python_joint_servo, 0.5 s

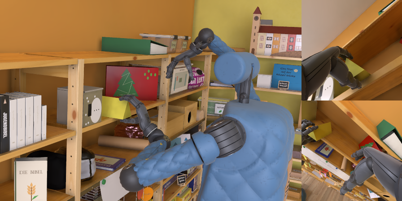R joints 147 54 -93 111 106 -98 58, 359 -243 416, 0 0 -100, 100 0 0, 96, tips 17 -13 122, 29 106 124, 6 107 125, -18 107 121. L joints 58 20 -80 117 -67 -83 80, 504 24 284, 100 1 5, 5 1 -100, 78, tips 17 1 124, 28 -94 125, 6 -94 124, -17 -93 121. Torso joints 735. Camera -234 1415 594, 40 -90 -17, -91 -41 6
right.servo_j([2.569, 0.939, -1.625, 1.943, 1.849, -1.708, 1.018])
right.gripper.move(0.096)
right.move_thumb(0.017, -0.013, 0.122)
right.move_index(0.029, 0.106, 0.124)
right.move_middle(0.006, 0.107, 0.125)
right.move_ring(-0.018, 0.107, 0.121)
left.servo_j([1.019, 0.357, -1.388, 2.034, -1.166, -1.452, 1.398])
left.gripper.move(0.078)
left.move_thumb(0.017, 0.001, 0.124)
left.move_index(0.028, -0.094, 0.125)
left.move_middle(0.006, -0.094, 0.124)
left.move_ring(-0.017, -0.093, 0.121)
torso.move(0.735)

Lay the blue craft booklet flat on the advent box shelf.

left.servo_j([1.007, 0.356, -1.392, 2.067, -1.176, -1.466, 1.369])
left.move_index(0.028, -0.093, 0.125)
left.move_ring(-0.016, -0.094, 0.121)
